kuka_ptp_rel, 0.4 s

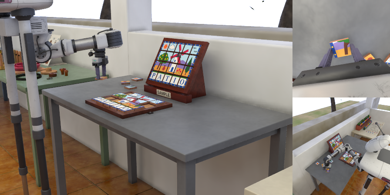R joints 34 98 -94 112 -85 83 -38, 669 176 62, 1 1 -100, 90 44 1, 55. Torso joints 595. Base. Camera -465 -1823 512, 58 78 -25, 80 -60 -3

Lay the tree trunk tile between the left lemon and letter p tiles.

PTP_REL {A1 9.45, A2 1.67, A3 0.78, A4 7.94, A5 0.56, A6 -1.05, A7 15.32}
GRIP(50.3)
